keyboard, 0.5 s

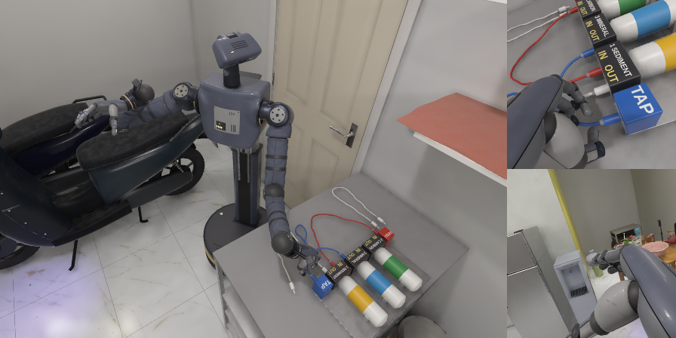R -538 560 822, -16 43 -89, -94 -35 -1, 96, tips 15 -12 123, 21 106 124, 4 106 125, -13 107 122, -28 104 102. L 221 997 526, 15 94 -29, -76 -8 -64, 7, tips 18 -31 106, 18 -62 108, 7 -45 63, -10 -43 56, -22 -42 51. Camera 1058, 1 67 74, 100 -1 0

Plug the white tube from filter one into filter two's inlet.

L> a44 f6 s8 k6 e15 l8 z3 index 0 -1 0 middle 0 1 8 ring 0 3 7 little 1 2 7
